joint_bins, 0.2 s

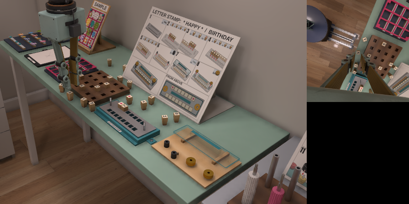R joints 0 43 115 -2 21 -102, 729 -5 82, 1 -1 -100, 97 24 1, 24. Torso joints 146. Camera 269 -940 615, 57 64 -52, 76 -65 4

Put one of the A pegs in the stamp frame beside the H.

127 130 128 128 126 128 35 128
